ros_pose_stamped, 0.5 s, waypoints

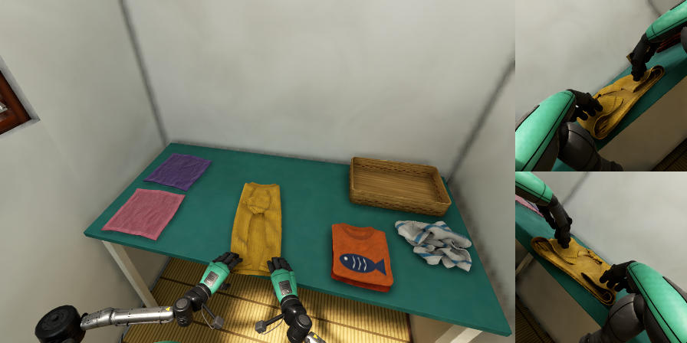R 633 -31 794, 55 32 -77, 67 39 64, 84, tips 15 -3 124, 21 96 125, 4 96 125, -13 97 121, -28 97 106. L 608 111 798, 63 -16 -76, -73 20 -65, 84, tips 15 3 124, 21 -96 125, 4 -96 125, -13 -97 122, -27 -96 106. Base. Camera 172 -152 1651, 74 26 -62, 30 -95 -4
right_pose: {position: {x: 0.6333, y: -0.0306, z: 0.7944}, orientation: {x: 0.469, y: 0.816, z: 0.293, w: 0.168}}
right_gripper: {position: 0.0842}
right_thumb: {thumb_x: 0.0148, thumb_y: -0.0033, thumb_z: 0.1242}
right_index: {index_x: 0.0212, index_y: 0.0958, index_z: 0.1252}
right_middle: {middle_x: 0.0035, middle_y: 0.0961, middle_z: 0.1251}
right_ring: {ring_x: -0.0129, ring_y: 0.0965, ring_z: 0.1211}
right_little: {little_x: -0.0283, little_y: 0.0974, little_z: 0.1060}
left_pose: {position: {x: 0.6076, y: 0.1109, z: 0.7981}, orientation: {x: -0.572, y: 0.744, z: -0.273, w: 0.214}}
left_gripper: {position: 0.0840}
left_thumb: {thumb_x: 0.0150, thumb_y: 0.0031, thumb_z: 0.1243}
left_index: {index_x: 0.0215, index_y: -0.0960, index_z: 0.1251}
left_middle: {middle_x: 0.0043, middle_y: -0.0959, middle_z: 0.1248}
left_ring: {ring_x: -0.0128, ring_y: -0.0965, ring_z: 0.1216}
left_little: {little_x: -0.0272, little_y: -0.0962, little_z: 0.1065}
base: {forward: 0.0000, left: 0.0000, turn_left: 0.000}

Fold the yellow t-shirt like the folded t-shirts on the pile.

right_pose: {position: {x: 0.6332, y: -0.0304, z: 0.7846}, orientation: {x: 0.469, y: 0.816, z: 0.293, w: 0.168}}
right_thumb: {thumb_x: 0.0148, thumb_y: -0.0032, thumb_z: 0.1242}
right_index: {index_x: 0.0212, index_y: 0.0960, index_z: 0.1252}
right_middle: {middle_x: 0.0036, middle_y: 0.0963, middle_z: 0.1251}
right_ring: {ring_x: -0.0128, ring_y: 0.0967, ring_z: 0.1211}
right_little: {little_x: -0.0282, little_y: 0.0975, little_z: 0.1060}
left_pose: {position: {x: 0.6073, y: 0.1113, z: 0.7888}, orientation: {x: -0.572, y: 0.744, z: -0.273, w: 0.213}}
left_thumb: {thumb_x: 0.0150, thumb_y: 0.0030, thumb_z: 0.1243}
left_index: {index_x: 0.0214, index_y: -0.0962, index_z: 0.1250}
left_middle: {middle_x: 0.0043, middle_y: -0.0961, middle_z: 0.1248}
left_ring: {ring_x: -0.0128, ring_y: -0.0967, ring_z: 0.1216}
left_little: {little_x: -0.0274, little_y: -0.0974, little_z: 0.1063}
